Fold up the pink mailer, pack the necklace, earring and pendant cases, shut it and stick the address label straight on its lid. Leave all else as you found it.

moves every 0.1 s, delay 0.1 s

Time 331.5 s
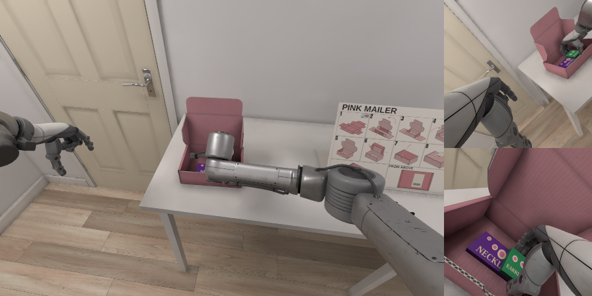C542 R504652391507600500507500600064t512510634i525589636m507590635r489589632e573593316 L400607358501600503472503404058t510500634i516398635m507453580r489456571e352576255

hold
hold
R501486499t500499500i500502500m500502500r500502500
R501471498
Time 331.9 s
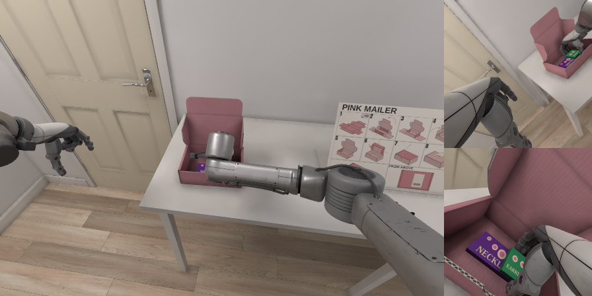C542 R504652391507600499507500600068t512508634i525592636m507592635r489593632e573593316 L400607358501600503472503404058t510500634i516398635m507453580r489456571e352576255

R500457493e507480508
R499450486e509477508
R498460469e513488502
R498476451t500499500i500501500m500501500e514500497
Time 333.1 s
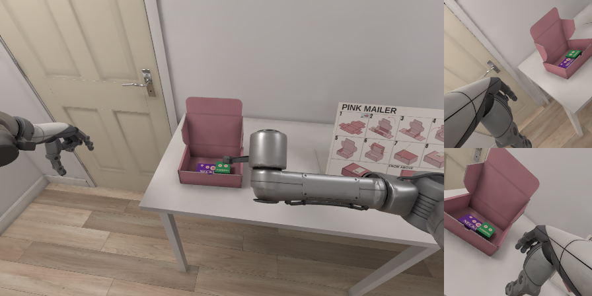C542 R533623357505600501517499599072t511507634i525595636m507595635r489595632e608588307 L399607358501600503472503404058t510500634i516398635m507453580r489456571e352576255

R561493489499505500500e546489468
R561494490499505500500e545487465
R561493491500505500500e543485462
R561493491500505500500e540482460
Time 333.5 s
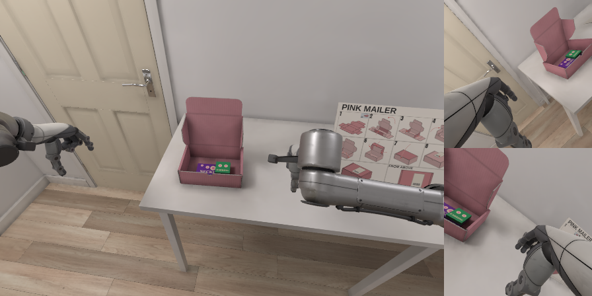C542 R559621352504600500525499597072t511507634i525595636m507595635r489595632e629583292 L399607358501600503472503404058t510500634i516398635m507453580r489456571e352576255

R561493491500506500500e536481459
R560492492500506500500e533478458
R560493492500505500500e530475456
R561493491500505501500e526473455
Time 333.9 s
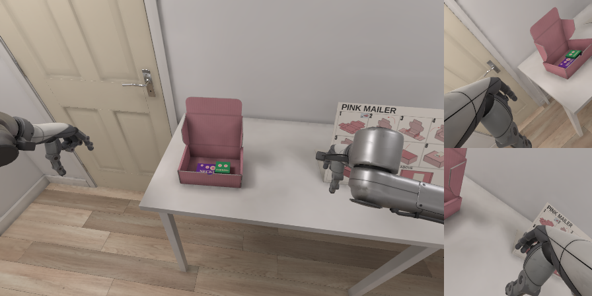C542 R585618349504600499532500595072t511507634i525595636m507595635r489595632e645575273 L399607358501600503472503404058t510500634i516398635m507453580r489456571e351576256

R560493490500505501500e521472457
R560492490501506500500e518470457
R560492489501506500500
R560493489500505500500
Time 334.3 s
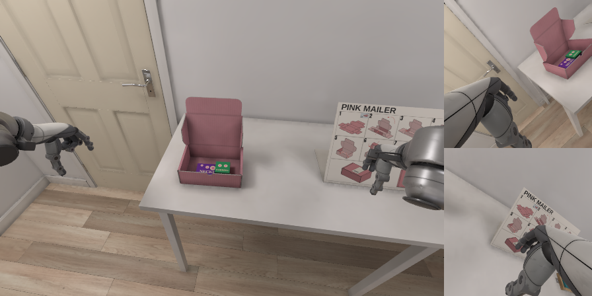C542 R612615345503600500540499592072t511507634i525595636m507595635r489595632e655562253 L399607358501600503472503404058t510500634i516398635m507453580r489456571e351576256

R559493490500505500500
R559493490500505500500
R560493490501505500500
R560493490501506500500
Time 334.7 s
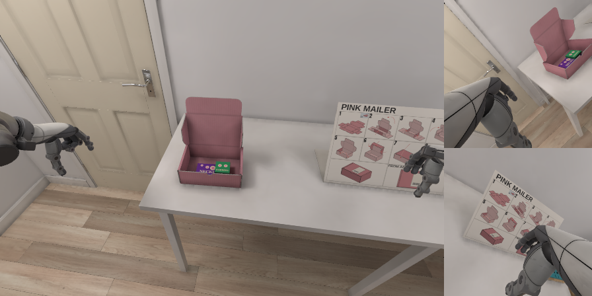C542 R638612341502600499546500589072t511507634i525595636m507595635r489595632e658548238 L399607358501600503472503404058t510500634i516398635m507453580r489456571e351576256

R559493490500506500500
R559494490500505500500
R560494490501505500500
R559494490501506500500
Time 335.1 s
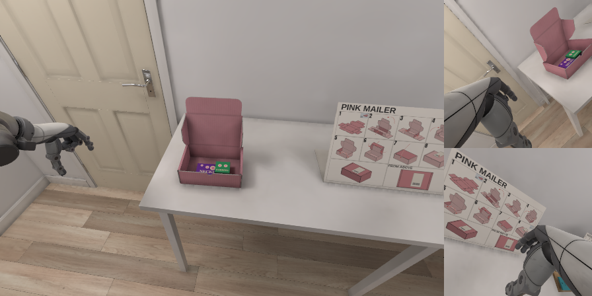C542 R664609337501600499553500585072t511507634i525595636m507595635r489595632e657538229 L399607358501600503472503404058t510500634i516398635m507453580r489456571e351576256

R559494490500506500500
R557494490500505500500
R546495492501504500500
R532496494501503499500
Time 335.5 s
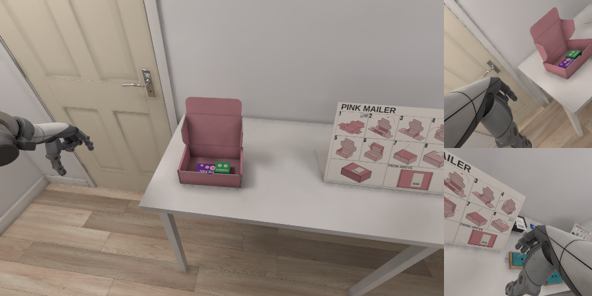C542 R690607333499600500560501580072t511507634i525595636m507595635r489595632e656535227 L399607358501600503472503404058t510500634i516398635m507453580r489456571e351576256

R516497496500502499500
R504498498
hold
hold
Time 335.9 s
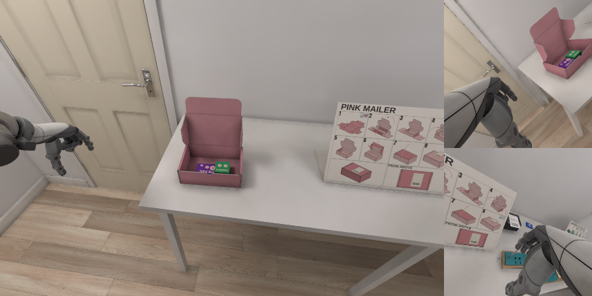C542 R696606332500600500562500579072t511507634i525595636m507595635r489595632e657536228 L399607358501600503472503404058t510500634i516398635m507453580r489456571e351576256

hold
hold
R498499499
R498499499
hold
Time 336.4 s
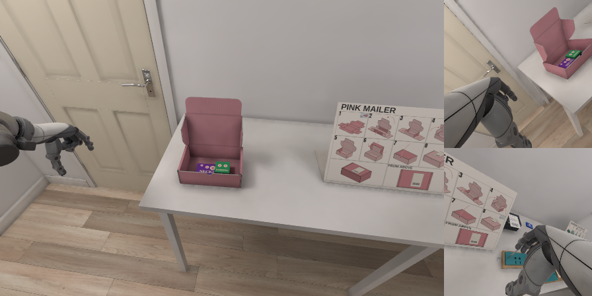C542 R695607332500600500562500579072t511507634i525595636m507595635r489595632e657536228 L399607358501600503472503404058t510500634i516398635m507453580r489456571e351576256

hold
B500498501
B500494502
B501487504
B501479507
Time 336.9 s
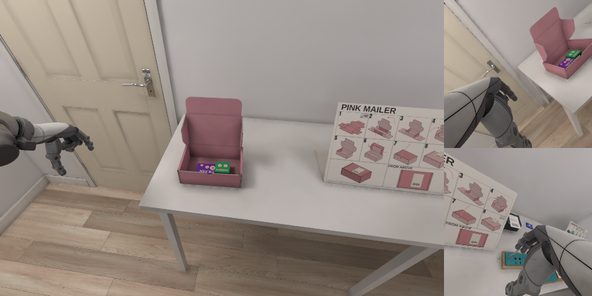C542 R696606332500600500562500579072t511507634i525595636m507595635r489595632e657536227 L399607358501600503472503404058t510500634i516398635m507453580r489456571e352576256

B502471510
B502465511
B502459513
B503454515
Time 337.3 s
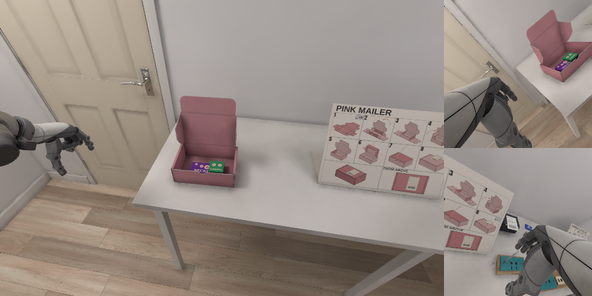C542 R696606332500600500562500579072t511507634i525595636m507595635r489595632e659536228 L399607358501600503472503404058t510500634i516398635m507453580r489456571e354576255

B504449517
B504444519
B504439521
B504435521
